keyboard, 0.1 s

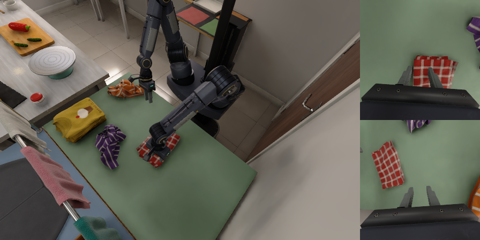R -129 830 634, 7 91 -42, -60 37 71, 34. L -55 850 288, -8 99 -11, -81 0 59, 42. Base. Camera 1747, 6 86 51, 100 -7 0

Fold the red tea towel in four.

R> d6 f1 s7 q1 j1 L> f1
